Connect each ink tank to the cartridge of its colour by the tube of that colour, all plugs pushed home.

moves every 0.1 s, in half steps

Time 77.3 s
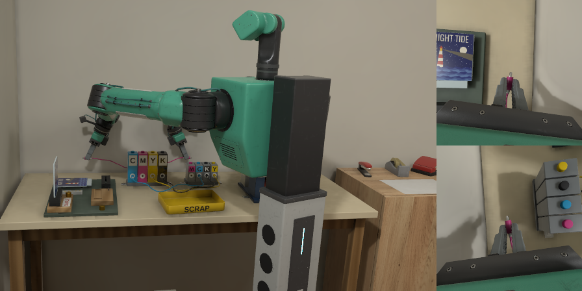C513 R473638776539591514533500406010e539554765 L365637749458590496489500599010e405560663

R506390488501482498500 L520390492500518500500
R506392488500482500500 L521392490498518499500
R507390486500480500500 L523390490498520499500e491450470
R510392480498476499500 L531394487500524500500e491448466
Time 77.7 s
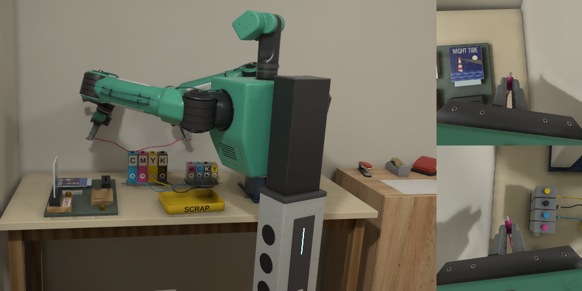C513 R474618774537591519544501410010e544539765 L369617748458591500501500600010e401548655

R511400474499472497500 L540398483500526500500e491450461
R513412466501468498500 L551410475500530500500e489458456
R514426460500466500500 L559424469500534500500e489464452
R517444455500464500500 L567446467500536500500
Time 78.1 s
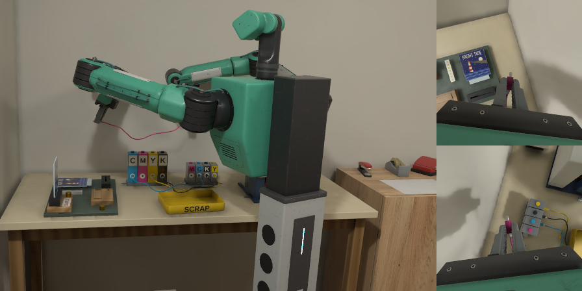C513 R476596767532591527565500424010e549526764 L379596743459591511525500597010e398538644

R516460452500464500500 L571460467500536500500
R516478452500464500500 L574478466500536500500
R517490450498464499500 L575488464498536499500
R516496447500464500500 L576496463498536499500e492500464
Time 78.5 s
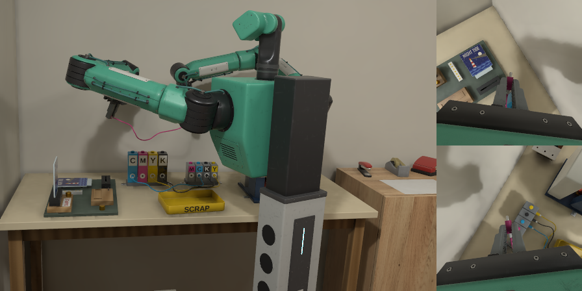C513 R479591757524591535582500443010e553521764 L394591736463590521549500587010e396536633

R516500447500464500500 L577500463500536500500e492498462
R518508448500464500500 L578508462500534500500e493500465
R517518450500464500500 L576518463500534500500
R513532453500464500500 L572532465498536499500
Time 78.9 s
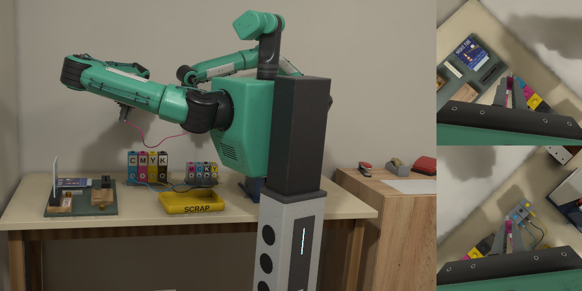C513 R481592747515591540593500464010e555519764 L407592729468590529567500574010e394537625

R512548455498464499500 L568548468498536499500
R510568458498466499500 L562566471500534500500
R510584463500466500500e481536506 L556582475500534500500
R509594469500470500500e478542507 L545594478501530498500
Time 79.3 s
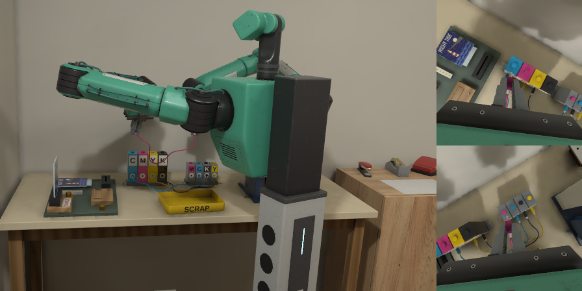C513 R483606738504590542600500492010e552525765 L422606722477590536585501552010e392543621

R508602475499474502500e478554509 L537600481501526498500
R506606480499478502500e476560508 L530604486500522500500
R504606484500480500500 L526604489500520500500
R505602487500480500500 L525602491500520500500e499540515
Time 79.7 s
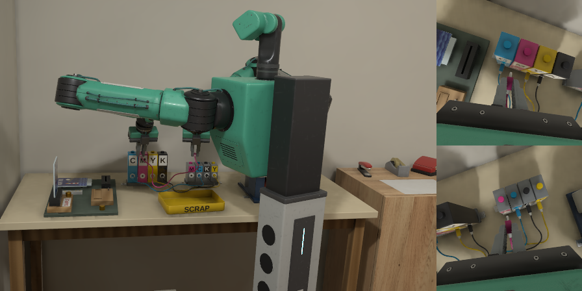C513 R484628733496590542600500509010e547536766 L428628719484591539593500537010e391553621

R505598487499480502500 L522598491500518500500
R503586495499484502500 L519586498500516500500
R500570504500488500500 L512570508500512500500
R497546514500492500500 L504544518
